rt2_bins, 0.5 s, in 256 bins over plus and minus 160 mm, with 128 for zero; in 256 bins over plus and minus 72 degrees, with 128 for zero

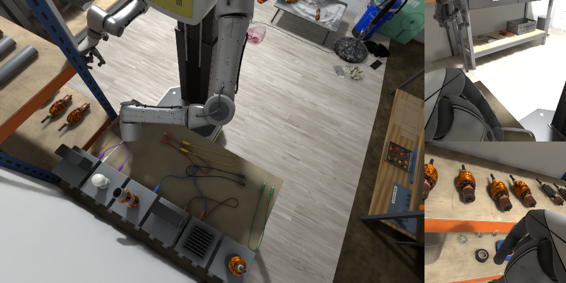R 327 -330 847, 12 17 -98, 82 -57 0, 13, tips 16 30 122, 18 72 124, 7 47 80, -11 44 71. L 401 31 814, -51 15 -85, 29 96 0, 0, tips 19 -45 122, 20 -56 124, 7 -49 68, -11 -46 60. Base. Camera 739 484 1720, -38 -13 -92, -49 87 8

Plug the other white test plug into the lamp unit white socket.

0 128 128 128 128 128 128 221 128 128 128 128 128 128 128 128 128 128 128 128 134 129 147 128 127 132 255 128 128 128 128 128 128 128 128 128 128 128 128 128 128 128
